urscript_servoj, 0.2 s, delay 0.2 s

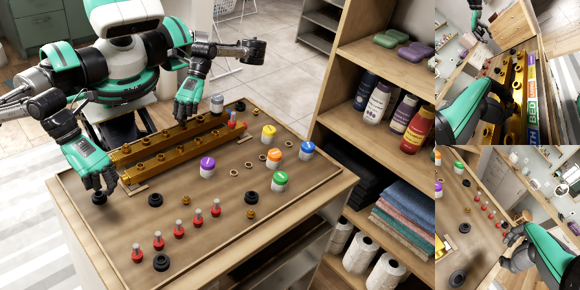R joints 111 67 -66 97 89 -81 11, 581 -299 1022, 0 0 -100, 94 35 0, 28, tips 15 25 124, 24 68 125, 6 68 126, -10 40 66, -21 39 59. L joints 94 58 -56 137 89 -72 20, 398 52 955, 4 -6 -100, -51 86 -7, 6, tips 14 -36 123, 24 -56 124, 7 -59 125, -10 -43 56, -22 -42 51. Torso joints 131. Base. Camera 1216 -487 1707, -57 49 -66, 60 80 6
servoj([1.9323, 1.1661, -1.1537, 1.6985, 1.5462, -1.4188, 0.1835]) # right
rq_move(182) # right
set_thumb([0.015, 0.025, 0.124]) # right
set_index([0.024, 0.068, 0.125]) # right
set_middle([0.006, 0.068, 0.126]) # right
set_ring([-0.010, 0.040, 0.066]) # right
set_little([-0.021, 0.039, 0.059]) # right
servoj([1.6469, 1.0091, -0.9815, 2.3862, 1.5558, -1.2543, 0.3478]) # left
rq_move(239) # left
set_thumb([0.014, -0.036, 0.123]) # left
set_index([0.024, -0.056, 0.124]) # left
set_middle([0.007, -0.059, 0.125]) # left
set_ring([-0.010, -0.043, 0.056]) # left
set_little([-0.022, -0.042, 0.051]) # left
set_torso([0.131])
set_base([0.000, 0.000, 0.0000])

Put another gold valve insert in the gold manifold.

servoj([1.9325, 1.1615, -1.1547, 1.6922, 1.5452, -1.4189, 0.1815]) # right
rq_move(183) # right
set_thumb([0.015, 0.026, 0.124]) # right
servoj([1.6293, 1.0282, -1.0244, 2.4001, 1.5214, -1.2155, 0.3419]) # left
rq_move(255) # left
set_thumb([0.019, -0.063, 0.112]) # left
set_index([0.021, -0.044, 0.119]) # left
set_middle([0.006, -0.043, 0.117]) # left
set_little([-0.021, -0.041, 0.052]) # left
set_base([0.000, 0.000, 0.0001])
